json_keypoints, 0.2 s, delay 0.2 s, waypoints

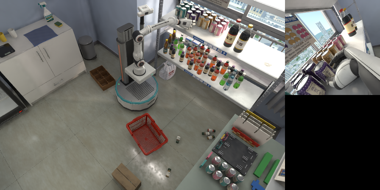R 246 650 1139, -20 92 -35, 98 21 -1, 45, tips 21 33 177, 33 99 178, 9 99 178, -14 57 94, -30 56 84. Base. Camera 1283 -1087 2333, -43 40 -81, 68 73 1
{"arm": {"points": [270.3, 540.1, 1181.1, 214.2, 643.1, 1139.6, 278.0, 657.0, 1139.2], "thumb": [20.9, 32.7, 177.1], "index": [33.4, 99.4, 178.0], "middle": [9.0, 99.2, 177.6], "ring": [-14.1, 57.4, 94.0], "little": [-30.3, 55.7, 84.4]}, "base": [0.0, 0.0, 0.000]}

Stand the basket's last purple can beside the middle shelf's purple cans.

{"arm": {"points": [266.8, 564.3, 1179.2, 209.4, 666.8, 1139.3, 271.2, 681.7, 1139.2], "thumb": [22.0, 34.8, 176.3], "index": [33.6, 99.1, 178.2], "middle": [9.2, 99.2, 177.8], "ring": [-14.4, 56.8, 94.2], "little": [-29.3, 55.6, 84.4]}, "base": [-0.2, -0.5, 0.001]}
